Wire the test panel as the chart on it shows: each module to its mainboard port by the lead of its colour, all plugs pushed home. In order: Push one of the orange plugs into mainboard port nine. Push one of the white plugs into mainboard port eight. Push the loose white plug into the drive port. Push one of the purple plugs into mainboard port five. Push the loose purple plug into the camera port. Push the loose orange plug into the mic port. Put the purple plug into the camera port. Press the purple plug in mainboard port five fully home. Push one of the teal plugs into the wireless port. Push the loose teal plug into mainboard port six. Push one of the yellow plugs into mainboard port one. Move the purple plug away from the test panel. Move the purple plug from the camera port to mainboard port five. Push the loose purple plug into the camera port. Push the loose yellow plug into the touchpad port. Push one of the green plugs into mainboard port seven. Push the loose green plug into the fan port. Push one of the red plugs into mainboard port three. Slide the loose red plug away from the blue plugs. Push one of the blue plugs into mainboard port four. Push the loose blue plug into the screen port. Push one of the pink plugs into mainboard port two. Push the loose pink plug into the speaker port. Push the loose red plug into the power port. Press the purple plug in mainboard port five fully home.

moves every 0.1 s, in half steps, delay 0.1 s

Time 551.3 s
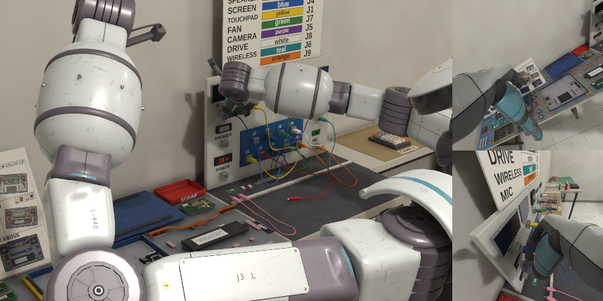C522 R506659714462581545576500565004t522541632i527574635m509556578e615628642 L439600524501600499563499422119t521514652i530370654m506370654e462615414

R499500503
R498498501
R496498500
R494498501
hold
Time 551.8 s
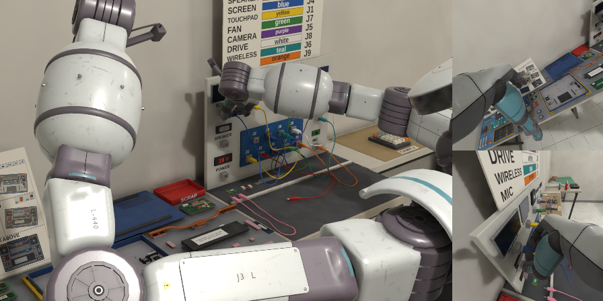C522 R506659714462581545576500565004t522541632i527574635m509556578e614628642 L440600525501600499563499422119t521514652i530370654m506370654e462615414

R495500503
hold
hold
hold
R497502502502504503500
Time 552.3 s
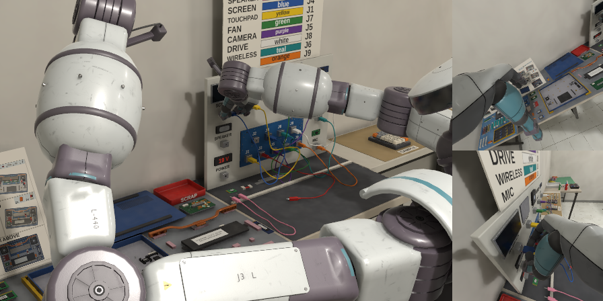C522 R505659714462581545576500565004t522541632i527574636m509556578e614628642 L440600524501600499563499422119t521514652i530370654m506370654e462615414

R497504502504506507500t505516494i504483491m500500501
R496504505497504511500t505518492i504481489
R494502506492502514500e508498502
R491502505498500513500i500480488e508502502
R493504504507500508500m500500499e513506502
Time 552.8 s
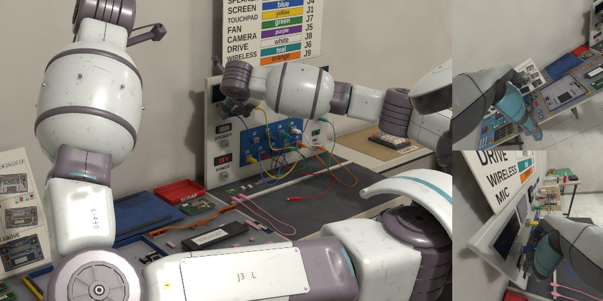C522 R505659715457578545578508562003t521542631i527574636m509556579e615629642 L440600524501600499563499422119t521514652i530370654m506370654e462615414

R491504505511500498500t507517493
R490502503513500490500
R489500505512500486500
R489502505510500485500
R488498507497500483500
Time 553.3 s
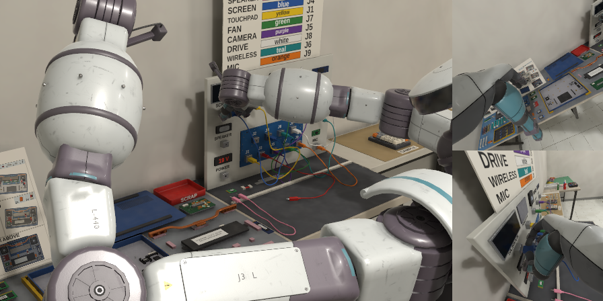C522 R505660715461575553578497562003t522542631i532575636m509556578e615630642 L440600524500600499563499422119t521514652i530370654m506370654e462615414

R487496510485500483500
R489498509484500493500t504517493i499480489
R489500509485500507500
R489502509487500513500
R491504508489500513500
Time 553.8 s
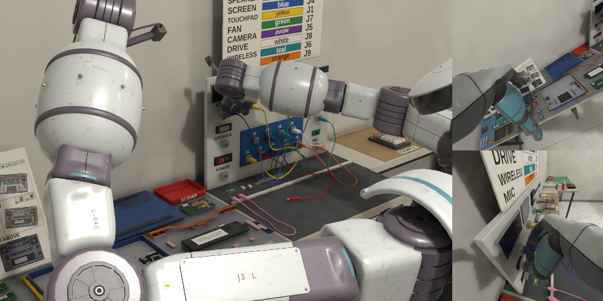C522 R505659715463582544578502562003t520542632i528575636m509556578e611628641 L440600524500600499563499422119t521514652i530370654m506370654e462615414

R490508506502500515500e515506505
R488512507516500514500
R488508507512498500500
R486504508503498486500
R486502508501500486500
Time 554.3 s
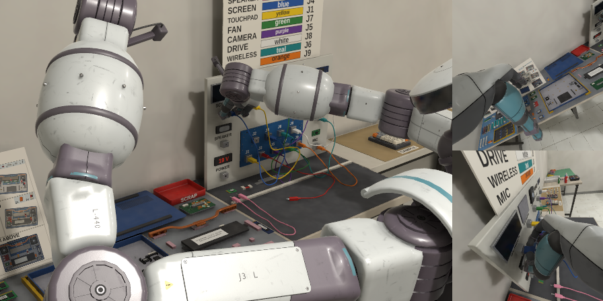C522 R505659716457577547578505562003t520542632i528574636m509556578e615630642 L440600524500600499563499423119t521514652i530370654m506370654e462615414

hold
hold
hold
hold
hold
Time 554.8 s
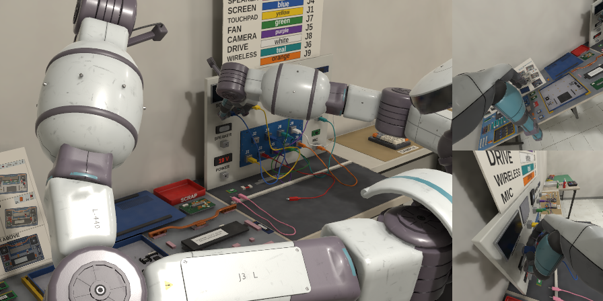C522 R504659716461579548578501562003t520542631i528575636m509556578e612629641 L440600524500600499563499422119t521514652i530370654m506370654e462615414

R493502504t504510496i501488494
R498500501t500501500i500498500
R498500501t500499500i500501500
R498500501
R499492498t500499500i500501500
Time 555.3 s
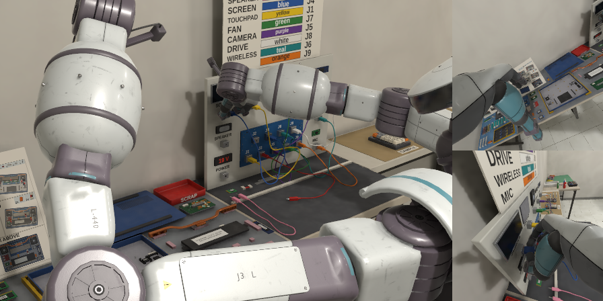C522 R505659716461579548578501562005t519540632i528576636m509556578e613629641 L439600524501600499563499423119t521514652i530370654m506370654e462615414

R503484493t500501500i500499500
R515484479498506497500t500498499i500502499
R525496468495512491500t500499499i500500499e503488501
R519514477495510491500t502500501i500502500m500499505
R506526491497508495500t505500502i499498499m500499515
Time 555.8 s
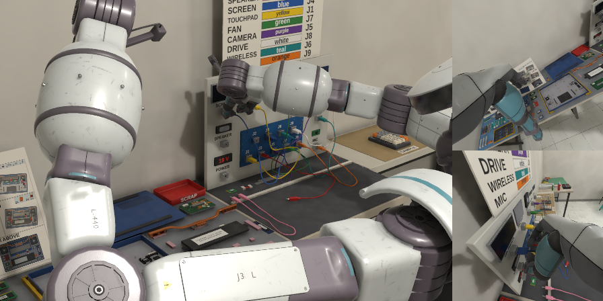C522 R509657711466581548581499558007t519539631i528577636m509556578e614627642 L440600524501600499563499422119t521514652i530370654m506370654e462615414

R499522498498504497500t504504502i499495500
R497510499t503504501
Rt501504500i500495500
R499498498t501503500i501495500
R497496502498504501500t500503500i501495500
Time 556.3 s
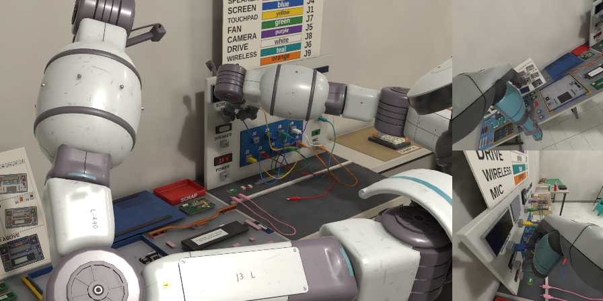C522 R509661711469582548583498556000t524544633i527572636m509555593e612628641 L439600525501600499563499422119t521514652i530370654m506370654e462615414

R493496504498508504500t500503500i501495500
R490498506498512504500t500504500i500500499
R486498508498512504500t500504500
R486500508497510502500t501504500
R488502507498506501500t501504500
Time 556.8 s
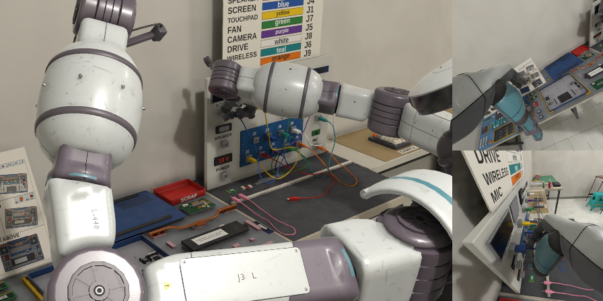C522 R507659711471582549588502548000t522548633i527571636m509555593e606628639 L440600524500600499563499422119t521514652i530370654m506370654e462615414

R491504508t502504500i500499499
R495504510t502504500i500499499
hold
Ri500499499
Rt503504500
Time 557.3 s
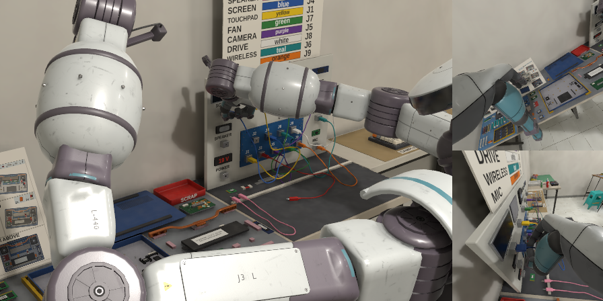C522 R506659711471582549588503547000t521552633i527574636m509555593e605628638 L440600524501600500563499423119t521514652i530370654m506370654e462615414

Ri500499499
Rt503492501i500497500
R500502507t504486501i500500499
R501500502t504489500i500496499
R503498501502492496500t504490500i500501500
R506496499505486492500t500498499
